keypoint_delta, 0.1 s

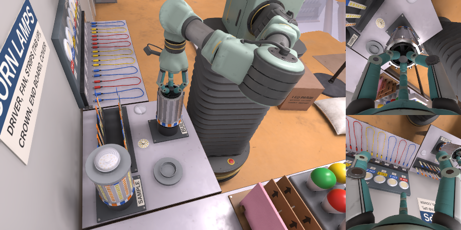R -145 211 835, 0 100 0, 9 0 -100, 142, tips 0 -82 147, 71 41 147, -71 41 147. L 27 458 531, 0 100 0, -10 0 99, 18, tips 0 16 146, 15 -8 146, -15 -8 146. Base. Camera 1449, 5 75 66, 100 -7 0

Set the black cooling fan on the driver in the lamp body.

R500500500499501500499500500 L499497500501501504501501494t500503500i503498500m497498500 B500500500
